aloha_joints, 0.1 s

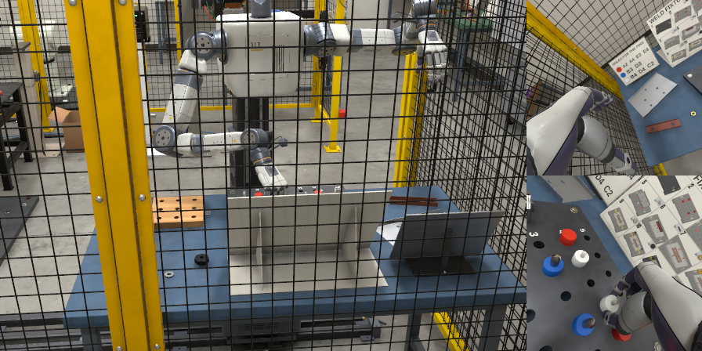R joints 21 27 -46 110 14 -72 33, 495 -81 62, 0 0 -100, 95 31 0, 12, tips 15 27 124, 15 63 125, 7 45 62, -10 43 56, -22 41 51. L joints -37 82 68 117 90 -84 14, 424 446 427, 0 0 -100, -99 13 0, 96, tips 15 12 123, 21 -106 124, 4 -106 125, -13 -107 122, -28 -104 102. Torso joints 804. Base. Camera 2035 -586 910, -87 26 -42, 29 96 0
[-0.643, 1.439, 1.184, 2.038, 1.566, -1.465, 0.238, 1.00, 0.015, 0.012, 0.123, 0.021, -0.106, 0.124, 0.004, -0.106, 0.125, -0.013, -0.107, 0.122, -0.028, -0.104, 0.102, 0.360, 0.463, -0.798, 1.914, 0.245, -1.259, 0.580, 0.13, 0.015, 0.027, 0.124, 0.015, 0.063, 0.125, 0.007, 0.045, 0.062, -0.010, 0.043, 0.056, -0.022, 0.041, 0.051, 0.804, 0.000, 0.000, 0.000]

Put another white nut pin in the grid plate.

[-0.643, 1.439, 1.184, 2.038, 1.566, -1.465, 0.238, 1.00, 0.015, 0.012, 0.123, 0.021, -0.106, 0.124, 0.004, -0.106, 0.125, -0.013, -0.107, 0.122, -0.028, -0.104, 0.102, 0.350, 0.461, -0.802, 1.895, 0.234, -1.233, 0.579, 0.00, 0.017, 0.049, 0.116, 0.019, 0.043, 0.117, 0.007, 0.045, 0.062, -0.010, 0.044, 0.055, -0.021, 0.041, 0.051, 0.804, 0.000, 0.000, 0.000]
